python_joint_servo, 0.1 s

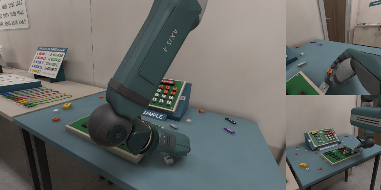R joints 29 93 118 -87 60, 409 -148 15, 68 22 -70, 31 -95 0, 15, tips 15 26 124, 15 68 125, 6 43 74. Torso joints 842. Base. Camera 63 -249 272, 82 50 -29, 53 -85 5
arm.servo_j([0.498, 1.617, 2.068, -1.525, 1.039])
arm.gripper.move(0.015)
arm.move_thumb(0.015, 0.026, 0.124)
arm.move_index(0.015, 0.068, 0.125)
arm.move_middle(0.006, 0.043, 0.074)
torso.move(0.842)
base.move(0.000, 0.000, 0.000)

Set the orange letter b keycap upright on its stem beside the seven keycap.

arm.servo_j([0.498, 1.622, 2.061, -1.524, 1.039])
